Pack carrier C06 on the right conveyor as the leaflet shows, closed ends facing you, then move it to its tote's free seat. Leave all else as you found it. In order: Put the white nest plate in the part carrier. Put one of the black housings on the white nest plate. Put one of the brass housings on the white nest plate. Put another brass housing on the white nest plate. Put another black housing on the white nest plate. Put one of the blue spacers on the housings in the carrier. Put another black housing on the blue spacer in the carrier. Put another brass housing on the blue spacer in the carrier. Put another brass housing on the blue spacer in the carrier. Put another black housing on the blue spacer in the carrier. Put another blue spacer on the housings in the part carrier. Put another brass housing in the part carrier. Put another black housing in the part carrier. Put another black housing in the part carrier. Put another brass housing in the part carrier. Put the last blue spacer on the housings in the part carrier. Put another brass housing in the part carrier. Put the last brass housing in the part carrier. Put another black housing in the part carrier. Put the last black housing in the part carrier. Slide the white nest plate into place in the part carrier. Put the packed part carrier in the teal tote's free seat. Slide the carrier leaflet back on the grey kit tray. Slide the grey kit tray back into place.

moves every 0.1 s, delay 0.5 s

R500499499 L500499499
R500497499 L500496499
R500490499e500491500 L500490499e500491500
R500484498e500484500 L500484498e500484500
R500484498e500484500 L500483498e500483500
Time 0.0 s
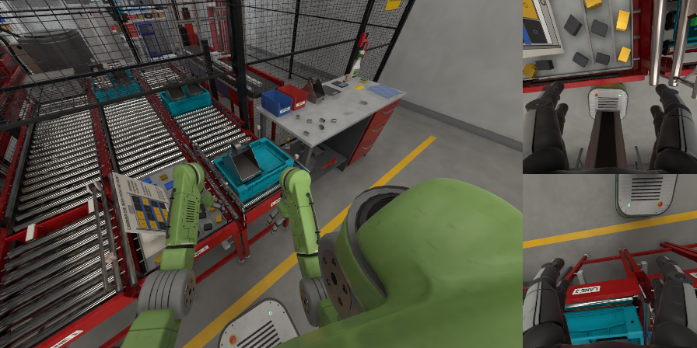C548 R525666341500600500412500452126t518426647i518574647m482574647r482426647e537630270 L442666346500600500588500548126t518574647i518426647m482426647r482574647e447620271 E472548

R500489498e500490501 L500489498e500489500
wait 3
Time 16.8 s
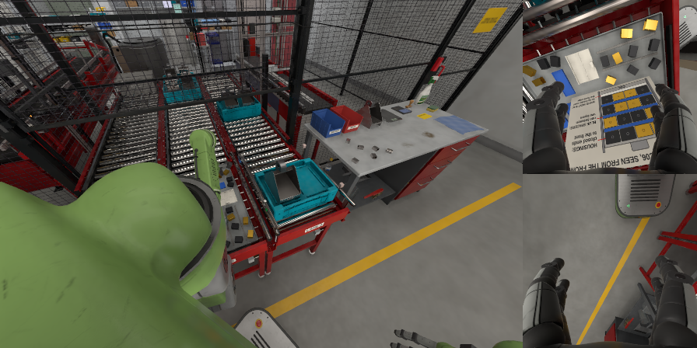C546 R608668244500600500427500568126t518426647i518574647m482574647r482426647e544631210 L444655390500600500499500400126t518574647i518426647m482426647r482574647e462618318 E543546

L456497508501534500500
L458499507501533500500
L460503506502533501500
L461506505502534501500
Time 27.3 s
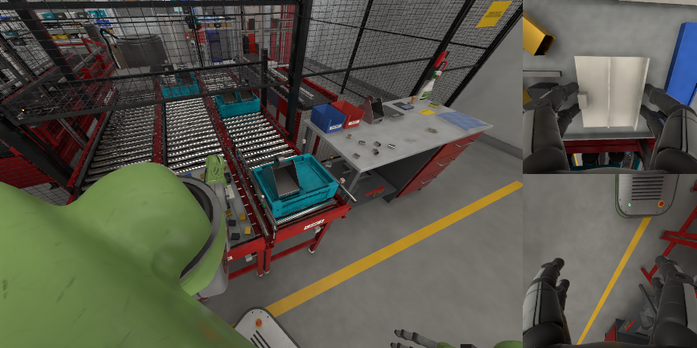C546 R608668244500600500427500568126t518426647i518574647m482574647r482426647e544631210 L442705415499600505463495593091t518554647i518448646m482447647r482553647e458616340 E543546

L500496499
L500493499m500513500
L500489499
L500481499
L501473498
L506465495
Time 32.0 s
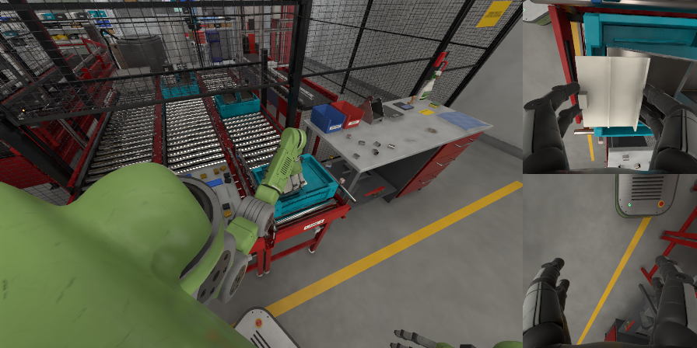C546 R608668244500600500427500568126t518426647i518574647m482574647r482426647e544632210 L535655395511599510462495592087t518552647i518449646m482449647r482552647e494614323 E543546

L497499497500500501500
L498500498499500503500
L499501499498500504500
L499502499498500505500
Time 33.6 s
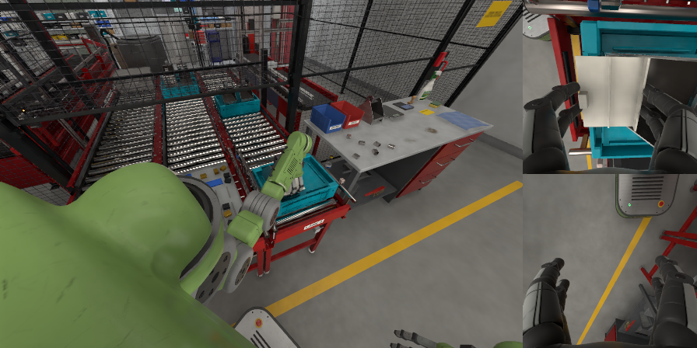C546 R607668244500600500427500568126t518426647i518574647m482574647r482426647e543632210 L534663396498600504463496593087t518552647i518449646m482449647r482552647e498612327 E543546

L499506500
L499503499
L499501499t500495500i500509500m500510500r500488500
Lt500498500i500503500m500503500r500496500
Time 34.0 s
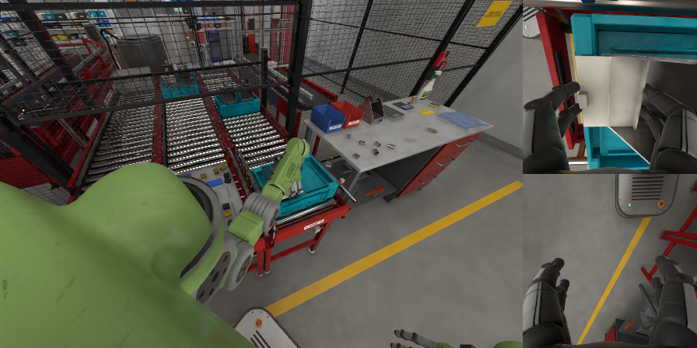C546 R607668244500600500427500568126t518426647i518574647m482574647r482426647e543632210 L534670397498600504463496593087t518552647i518449646m482449647r482552647e498615327 E543546

Lt500501500i500499500m500499500r500501500
Lt500501500i500499500m500499500r500501500
Lt500502500i500498500m500498500r500502500
Lt500503500i500498500m500498500r500503500
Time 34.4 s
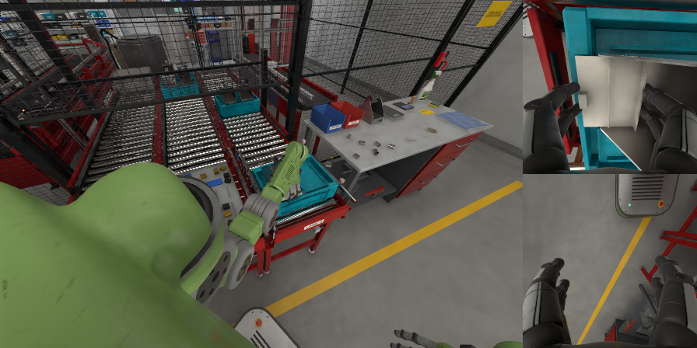C546 R607668244500600500427500568126t518426647i518574647m482574647r482426647e543632210 L534675398499600504463496593087t518552647i518449646m482449647r482552647e498617327 E543546

Lt500504500i500496500m500496500r500504500
Li500497500m500497500r500505500
hold
hold
L500498499
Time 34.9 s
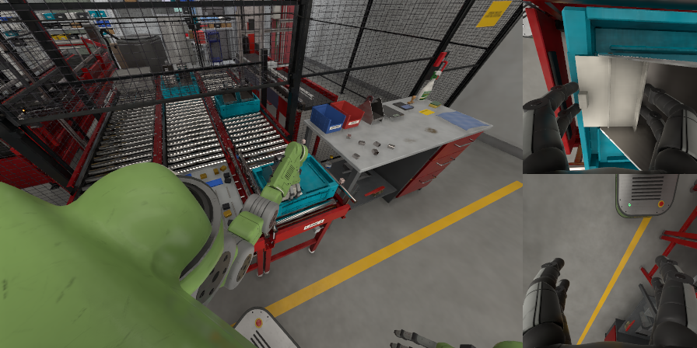C546 R607668244500600500427500568126t518426647i518574647m482574647r482426647e544632210 L534675398499600505463495593091t518554647i518447646m482447647r482554646e498617327 E543546

L500489499r500499500
L500480499i500499500m500499500r500498500
L503477499t500499500
L507478499
L508483500
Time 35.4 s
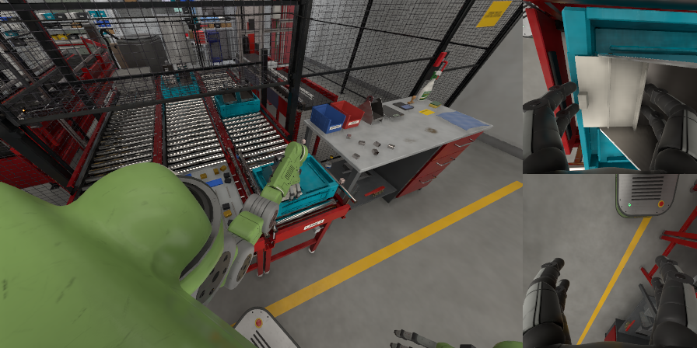C546 R607668244500600500427500568126t518426647i518574647m482574647r482426647e544632210 L534675398499600504463495593098t518558647i518444646m482444647r482559646e498617327 E543546

L506490500
L503495500
hold
hold
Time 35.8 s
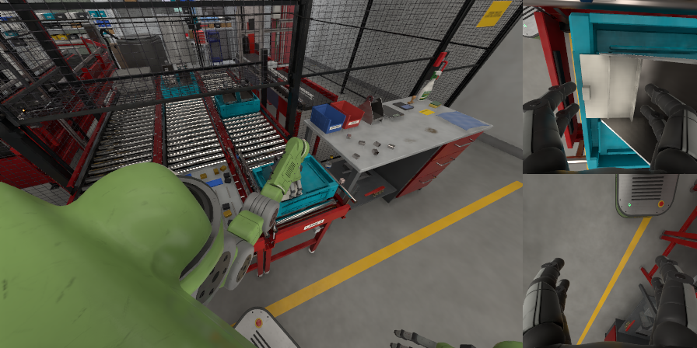C546 R607668244500600500427500568126t518426647i518574647m482574647r482426647e544632210 L534669398499600505463495593098t518558647i518444646m482444647r482558646e498614328 E543546

hold
hold
hold
L498492494500503500500t500494500i500506500m500506500r500494500
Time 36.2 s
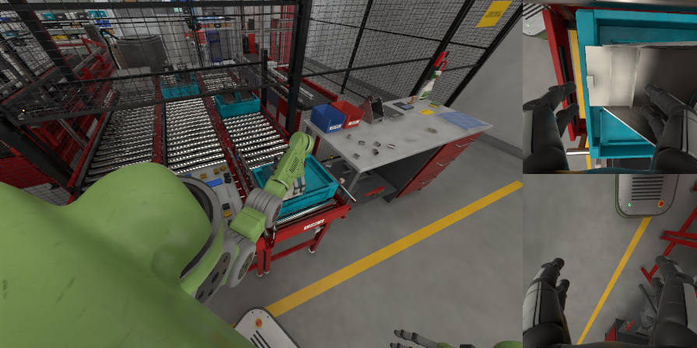C546 R607668244500600500427500568126t518426647i518574647m482574647r482426647e543632210 L537664398498600504463495593098t518557647i518443646m482443647r482557646e500611329 E543546

L494484489500507500500t500489500i500512500m500511500r500488500
L489482487500511500500t500489500i500513500m500512500r500487500
L484483487500515500500t500492500i500513500m500512500r500488500
L482484489500517500500i500512500m500512500r500488500
L480486490500517500500t500496500i500512500m500512500r500488500
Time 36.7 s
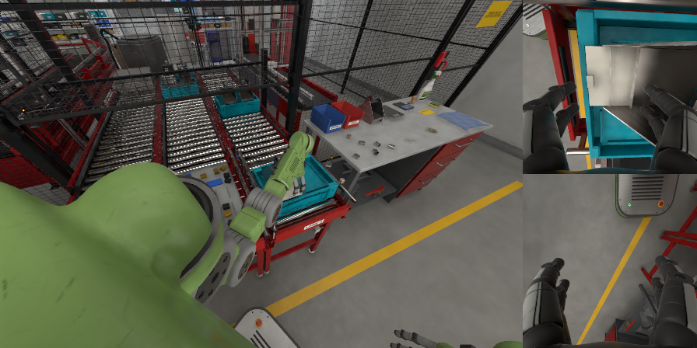C546 R607668244500600500427500568126t518426647i518574647m482574647r482426647e544632210 L537663398499600504463496593098t518557647i518443646m482443647r482557646e500611329 E543546

L480488491499518500500t500495500i500505500m500505500r500495500
L480489491499518501500t500493500i500505500m500505500r500495500
L480489492500517501500t500490500m500504500r500496500
L479491492500517500500t500497499i500506499m500507499r500493499
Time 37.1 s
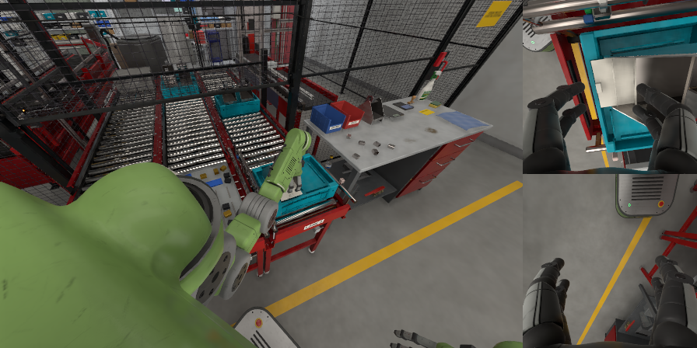C546 R607668244500600500427500568126t518426647i518574647m482574647r482426647e543632210 L533657394500600505478495597074t518546647i518456646m482455647r482545646e497611324 E543546

L478493492499517500500t500499500i500502500m500502500r500498500
L478495493499517501500t500499500i500500501
L477497494499517501500t500495500i500504500m500504500r500496500
L475499495499518500500t500498500i500499500m500499500r500501500
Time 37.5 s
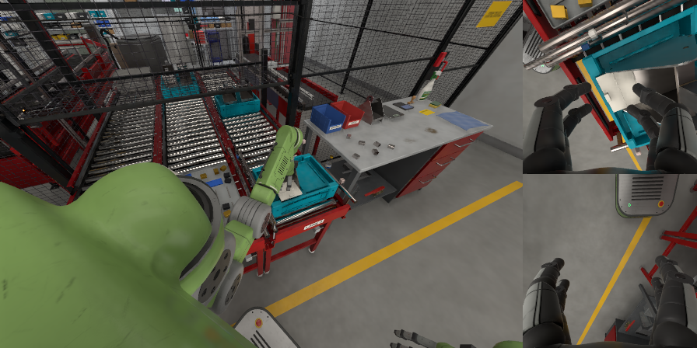C546 R608668244500600500427500568126t518426647i518574647m482574647r482426647e544632210 L524651389501600505508495600057t518539647i518466646m482465647r482535646e492609320 E543546

L474501495500518500500t500499500i500502500m500502500r500498500
L473504496500517500500t500499500i500498500m500498500r500502500e490505494
L471508497500517501500e490508496
L470511498500517501500t500499500e490509497
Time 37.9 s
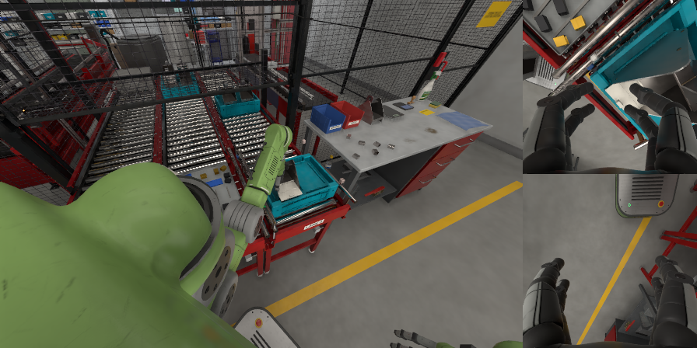C546 R608668244500600500427500568126t518426647i518574647m482574647r482426647e544632211 L514648387502600504534495594051t518535646i518468647m482469647r482531646e486607315 E543546

L469514499500517501500i500499500e490509497
L468518499499517501500e490508497
L468519498500517501500
L469522495500517501500
